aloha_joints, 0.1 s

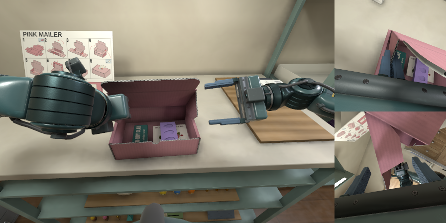R joints 74 77 -76 116 -22 43 -116, 417 -153 1013, 17 97 -20, -78 0 -63, 90. L joints 110 38 -94 138 -119 93 -74, 418 111 993, 73 2 -69, 9 -99 7, 3. Torso joints 297. Base. Camera 115 -7 1237, 78 -7 -63, -8 -100 0
[1.922, 0.672, -1.635, 2.404, -2.069, 1.619, -1.291, 0.02, 1.294, 1.344, -1.318, 2.033, -0.378, 0.746, -2.026, 0.82, 0.297, 0.000, 0.000, 0.000]

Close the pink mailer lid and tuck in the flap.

[1.921, 0.671, -1.636, 2.400, -2.066, 1.617, -1.293, 0.04, 1.293, 1.328, -1.321, 2.037, -0.390, 0.728, -2.017, 0.82, 0.297, 0.000, 0.000, 0.000]
